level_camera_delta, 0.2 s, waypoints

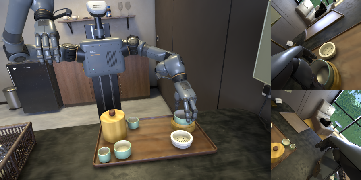R -302 91 603, 0 100 0, 29 0 -96, 96, tips 17 -13 122, 29 106 123, 6 107 125, -18 107 121. L 182 374 619, 0 100 -1, -30 1 95, 93, tips 16 8 123, 29 -101 125, 6 -101 125, -13 -41 60. Camera 453, -3 38 93, 100 7 0

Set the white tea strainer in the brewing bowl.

R500500500 L492476479500497500502t500500500i500498500m500499500r500501506
